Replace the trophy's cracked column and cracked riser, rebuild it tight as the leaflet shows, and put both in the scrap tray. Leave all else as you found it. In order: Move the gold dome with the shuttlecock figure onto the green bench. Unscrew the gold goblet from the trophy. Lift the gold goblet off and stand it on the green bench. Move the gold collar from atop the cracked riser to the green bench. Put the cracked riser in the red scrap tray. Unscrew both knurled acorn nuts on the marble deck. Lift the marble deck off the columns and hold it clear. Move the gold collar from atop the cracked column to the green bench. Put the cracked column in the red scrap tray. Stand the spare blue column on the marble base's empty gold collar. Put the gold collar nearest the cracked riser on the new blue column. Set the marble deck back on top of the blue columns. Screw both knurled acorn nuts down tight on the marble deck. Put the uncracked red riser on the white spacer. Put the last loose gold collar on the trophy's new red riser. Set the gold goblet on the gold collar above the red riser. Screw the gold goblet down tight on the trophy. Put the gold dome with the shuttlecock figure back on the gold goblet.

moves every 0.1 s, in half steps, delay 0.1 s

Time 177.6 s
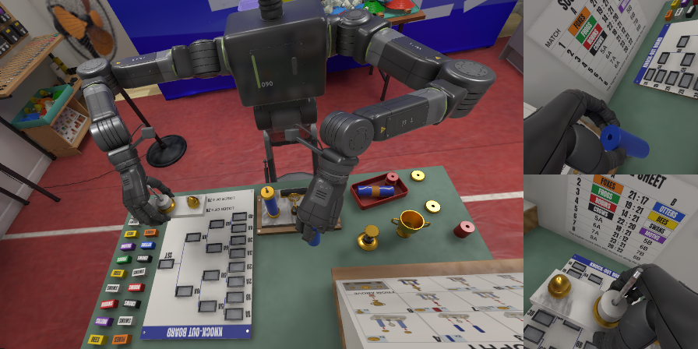C554 R411632325530596500500500400049t515514624i520579625m504579625r488579622l472578609e357587418 L506629310500600500558500582026t516475624i524434626m505434625r490457556l478458550e592596365

Re500498500 L535430572502524500500e542468529
L527444559502518500500
L519460542502512500500
L511478521502508500500t501470489i497517494
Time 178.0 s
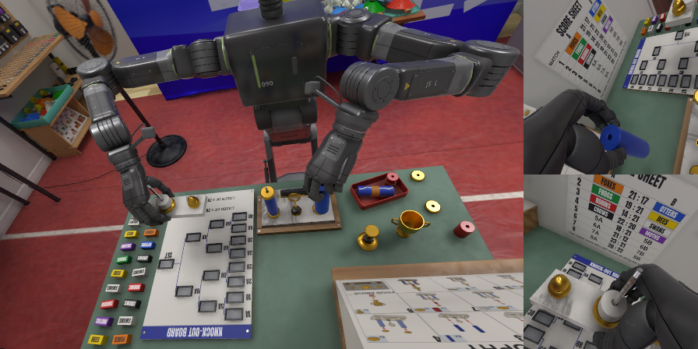C554 R411632325530596500500500400049t515514624i520579625m504579625r488579622l472578609e357587418 L512617323500600499569501573026t516475624i524434626m505434625r490457556l478458550e599591370

L505490507
hold
hold
hold
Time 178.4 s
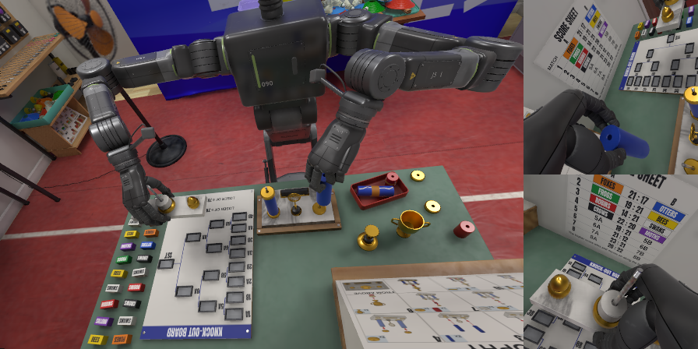C554 R411633325530596501500500400049t515514624i520579625m504579625r488579622l472578609e357587418 L513615325500600500571500571026t516475624i523434626m505434625r490457556l478458550e600591370

hold
L504498504
L504498504
hold
hold
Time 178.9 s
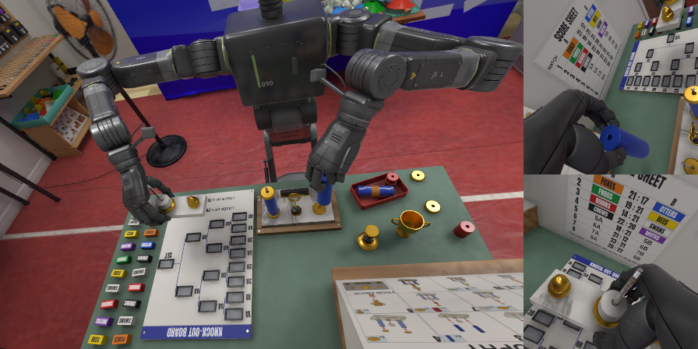C554 R411632325530596500500500400049t515514624i520579625m504579625r488579622l472578609e357587418 L513615325500600500571500571026t516475624i523434626m505434625r490457556l478458550e600591371

B496500500
B484500501
B470501502
B461501502
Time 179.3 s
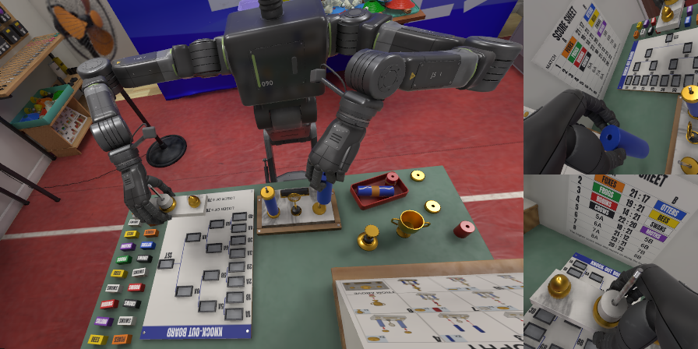C554 R412633330530596501501501400049t515514624i520579625m504579625r488579622l472578609e357587425 L513616330500600501570499571026t516475624i523434626m505434625r490457556l478458550e600591378

B463500501
B473500501
hold
hold
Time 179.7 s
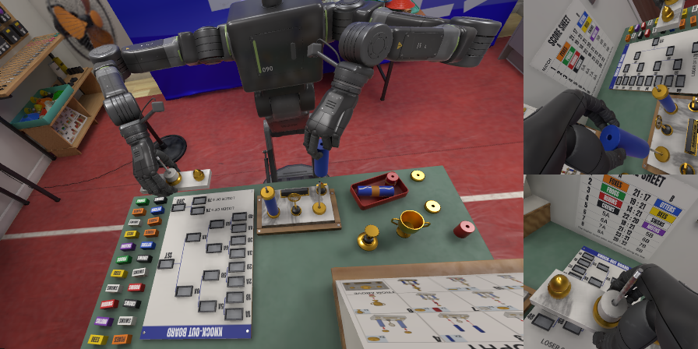C554 R412631346530596499501499400049t514514624i520579625m504579625r488579622l472578609e357587435 L514614347500600499570501571026t516475624i523434626m505434625r490457556l478458550e600591390

Lt500470489i498517494
hold
hold
hold
